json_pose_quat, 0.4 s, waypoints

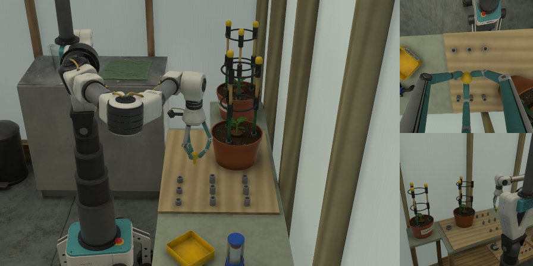R 415 -267 1002, 0 0 -100, 64 77 0, 22, tips 0 -16 199, 14 9 199, -17 10 199. Base. Camera 255 -1845 2074, 10 85 -52, 99 -11 0
{"arm": {"position": [0.415, -0.267, 1.002], "rotation": [0.000, -0.341, -0.940, 0.001], "gripper": 0.022, "thumb": [0.000, -0.016, 0.199], "index": [0.014, 0.009, 0.199], "middle": [-0.017, 0.010, 0.199]}, "base": [0.000, 0.000, 0.000]}

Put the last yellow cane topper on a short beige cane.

{"arm": {"position": [0.470, -0.213, 1.148], "rotation": [-0.001, -0.265, -0.964, 0.002], "gripper": 0.007, "thumb": [0.000, -0.009, 0.197], "index": [0.005, 0.004, 0.196], "middle": [-0.008, 0.005, 0.196]}}
